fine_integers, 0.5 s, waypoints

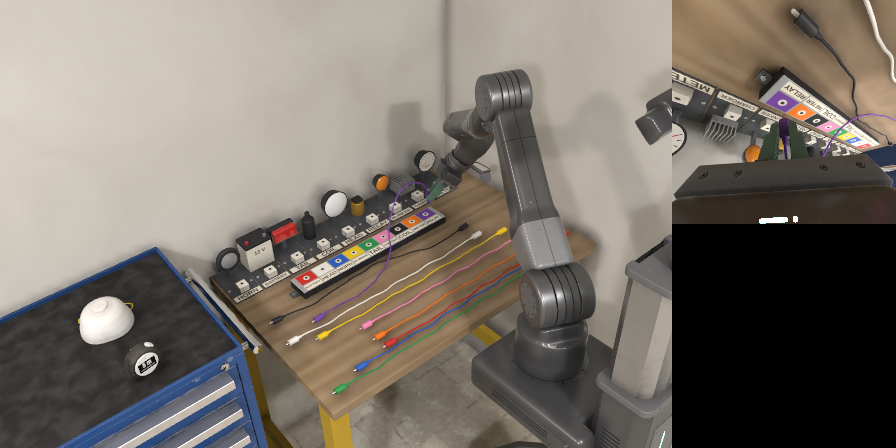R 660 -207 93, 39 40 -83, -71 70 0, 13. Base. Camera -547 873 1205, 68 -42 -59, -58 -81 -9
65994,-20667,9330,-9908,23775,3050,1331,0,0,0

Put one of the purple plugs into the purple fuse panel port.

66597,-20011,7303,-8248,22765,3306,0,53,-54,9
